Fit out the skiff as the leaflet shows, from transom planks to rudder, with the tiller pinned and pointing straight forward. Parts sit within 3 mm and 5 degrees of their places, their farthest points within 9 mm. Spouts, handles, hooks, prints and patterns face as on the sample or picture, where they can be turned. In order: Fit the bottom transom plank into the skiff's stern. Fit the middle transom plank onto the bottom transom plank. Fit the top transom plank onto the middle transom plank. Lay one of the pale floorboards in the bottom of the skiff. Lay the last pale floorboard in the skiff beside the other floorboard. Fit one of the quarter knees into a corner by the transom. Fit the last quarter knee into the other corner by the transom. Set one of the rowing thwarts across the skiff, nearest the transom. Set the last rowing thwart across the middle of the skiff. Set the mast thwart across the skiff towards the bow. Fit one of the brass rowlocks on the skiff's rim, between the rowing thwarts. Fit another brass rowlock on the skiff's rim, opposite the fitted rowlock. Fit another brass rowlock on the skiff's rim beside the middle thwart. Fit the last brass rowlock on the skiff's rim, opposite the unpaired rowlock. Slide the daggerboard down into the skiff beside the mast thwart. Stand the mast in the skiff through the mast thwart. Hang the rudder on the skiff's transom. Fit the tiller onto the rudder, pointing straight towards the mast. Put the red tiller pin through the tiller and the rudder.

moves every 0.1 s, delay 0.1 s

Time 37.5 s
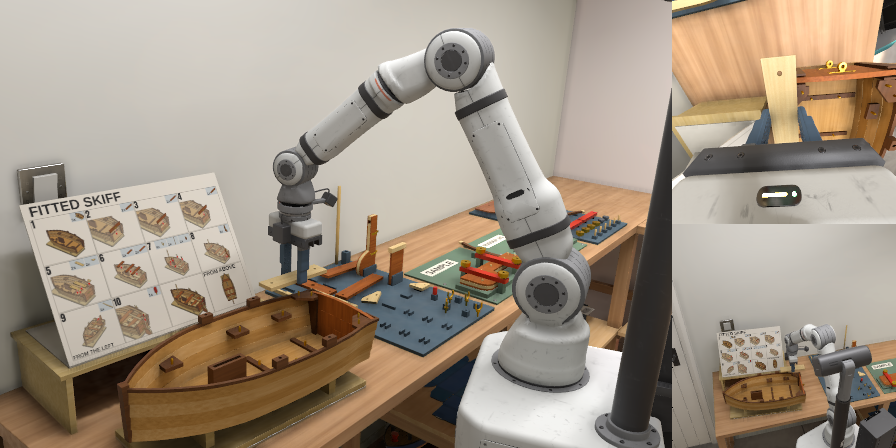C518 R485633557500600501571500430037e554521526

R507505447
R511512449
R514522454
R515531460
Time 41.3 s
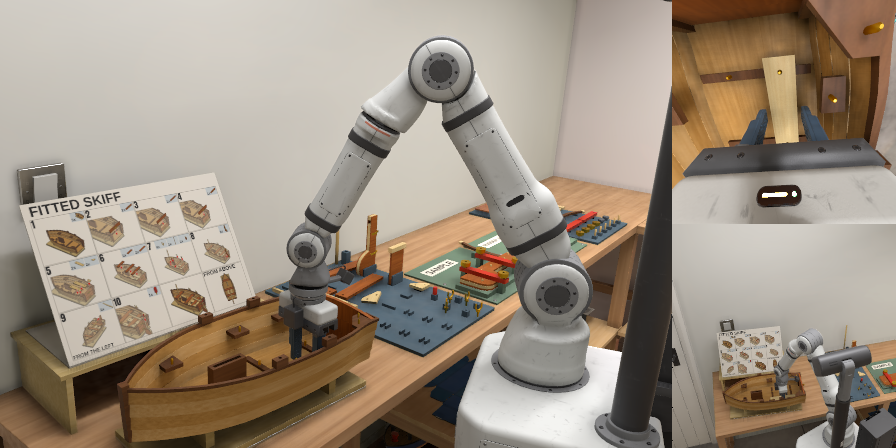C518 R494659523500600501569500428048e544524514

R496456514500515500500
R494455522500517500500
R492460533500518500500
R491468541500518500500
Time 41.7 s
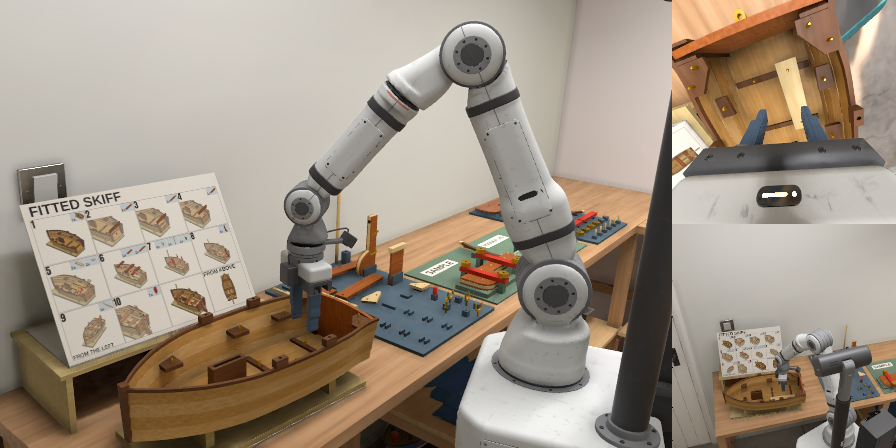C518 R492640530500600501551501414048e556518514

R493479548500518500500
R496487552500518500500
R499495554500518500500
R502502554500518500500
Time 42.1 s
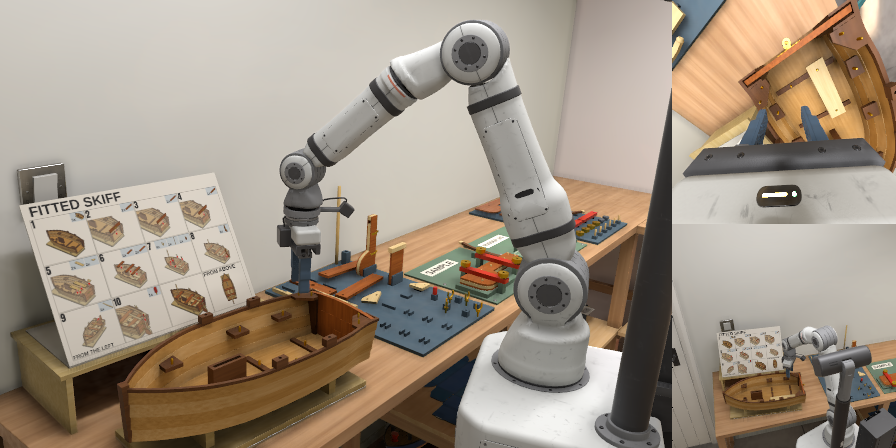C518 R489631551500600500527500404048e558518521

R505507554500518500500
R508511553501518500500
R511514551501518500500
R513517549501518500500
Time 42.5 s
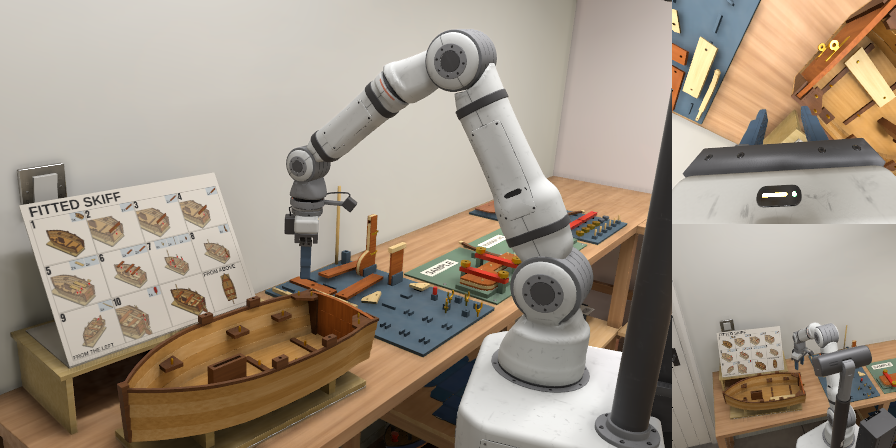C518 R492635574500600500500500400048e555522531

R516520548500518500500
R518523546500518500500
R520525544501518500500
R522526542501518500500
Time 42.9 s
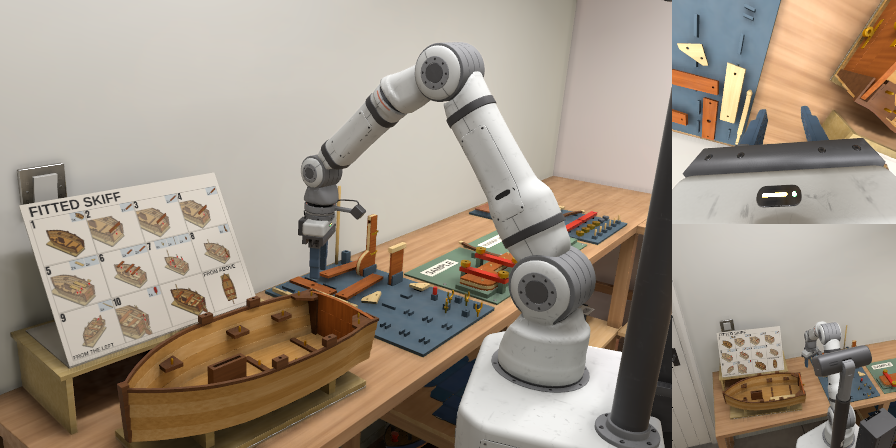C518 R499644594500600499473499404048e553527544

R524528539500518500500
R524531536500518500500
R522534531501517500500
R520535525501515500500
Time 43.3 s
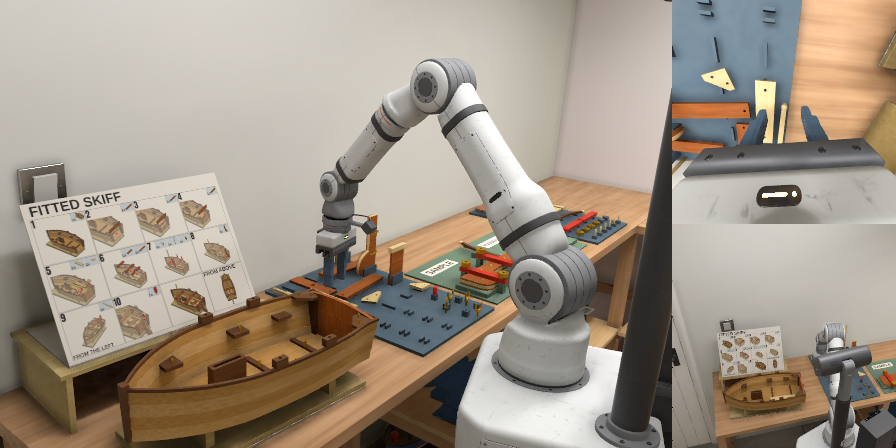C518 R508657611500600499448499414048e553535557

R513529515500511500500
R506520506500507500500
R502512501
R501507499
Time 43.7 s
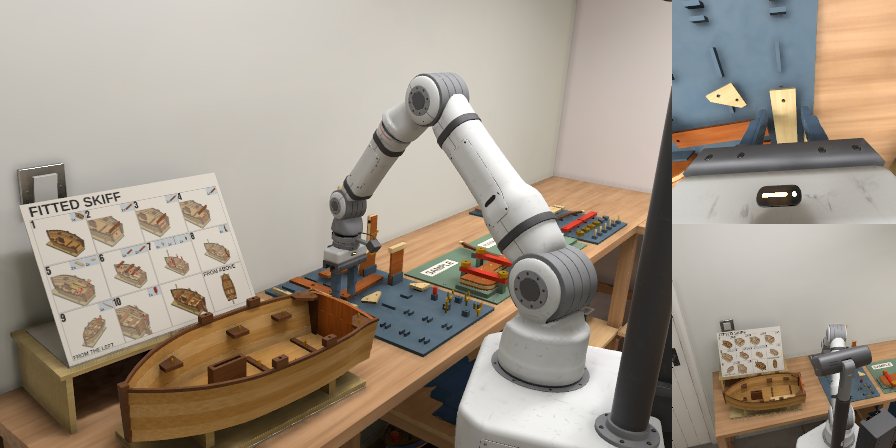C518 R513668617500600500436499423048e552542565

hold
hold
hold
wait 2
R500506500
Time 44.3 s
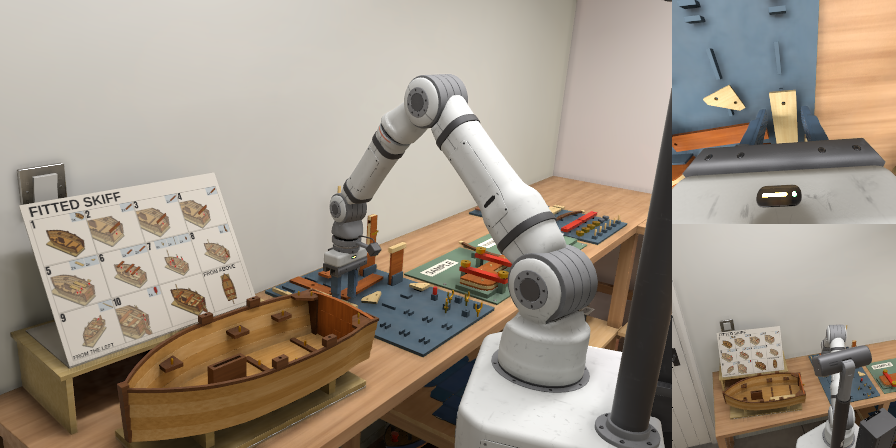C518 R513669616500600500436500423048e551543566

R500512500
R500511500
R500507499
hold
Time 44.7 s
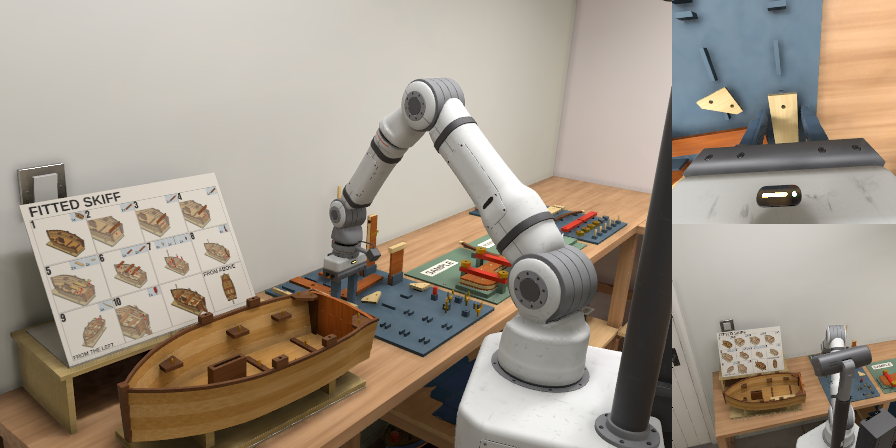C518 R513673617500600500436500423048e550545567

hold
R500500500500500500460
R500500500500500500460
R500500500500500500460
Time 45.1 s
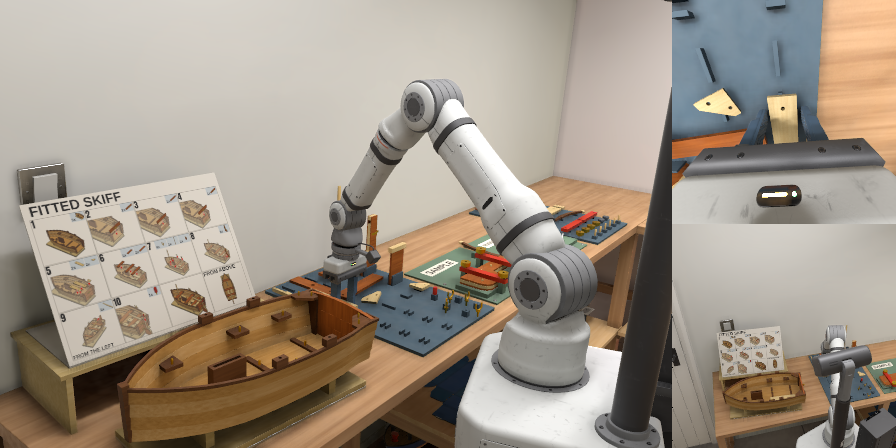C518 R513674616500600500436500423048e550545567

R500499500500500500460
hold
hold
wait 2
R501495500
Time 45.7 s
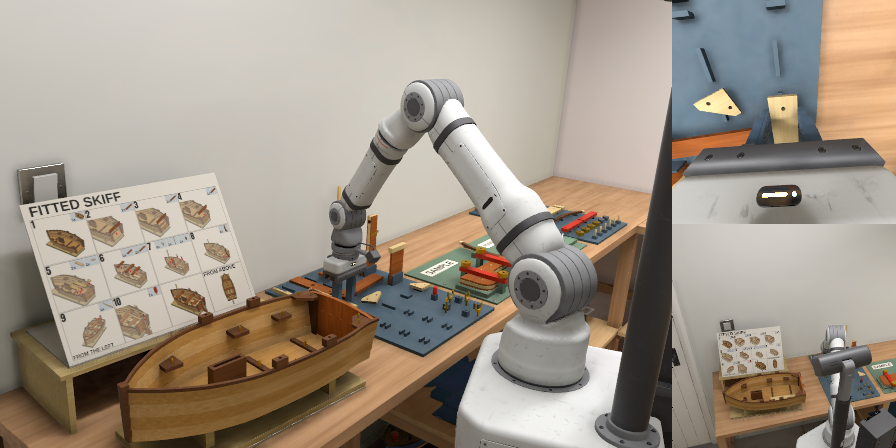C518 R513674616500600500436500423038e550545567

R501489499500501500500
R505482491500506500500
R510477481500511500500
R513473471500515500500
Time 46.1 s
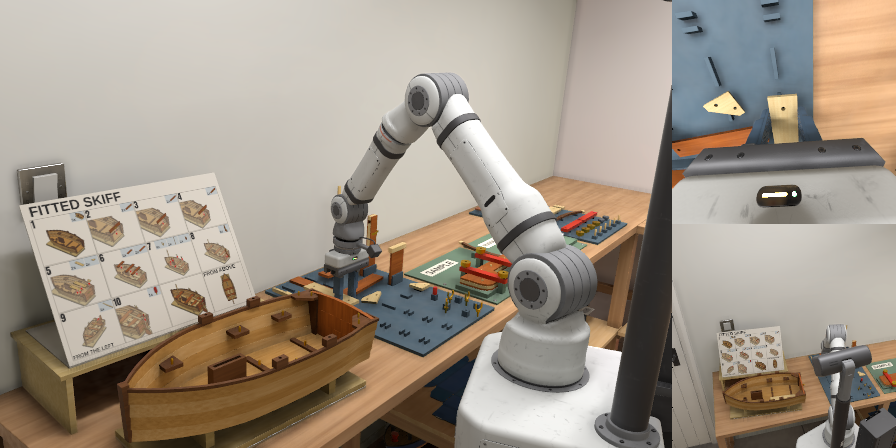C518 R514668614500600500432500427038e552542565

R514472465499518500500
R513472462499519500500
R512472460500518500500
R510472459500518499500
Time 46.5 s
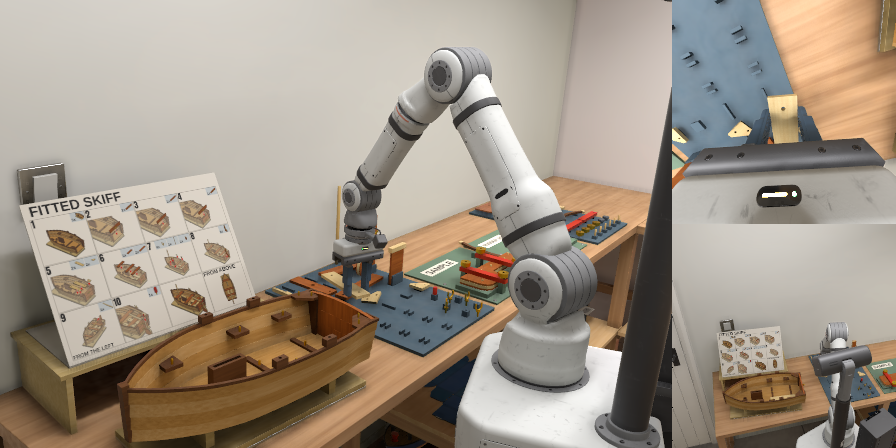C518 R520656599499600500415500447038e558530553

R507473459499519499500
R503473460499519500500
R501473459499518500500
R498474458499518500500
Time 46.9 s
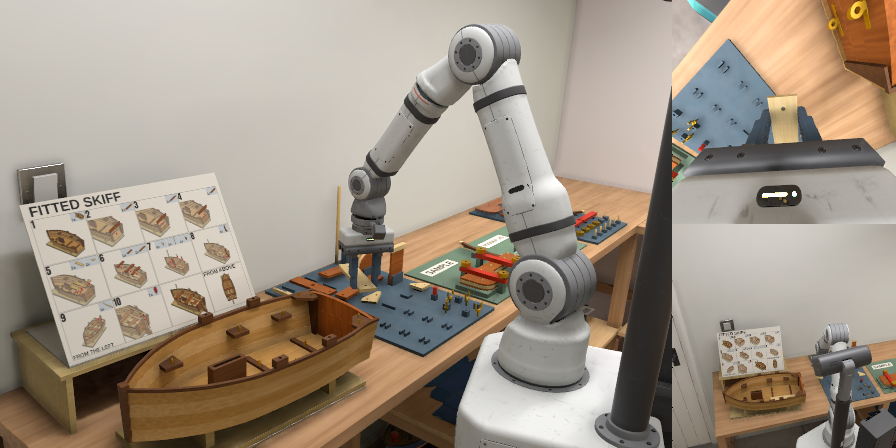C518 R523645581500600500404500472038e566519538

R494475459499519500500
R490476460500519500500
R486476460500518500500
R482478460499518500500
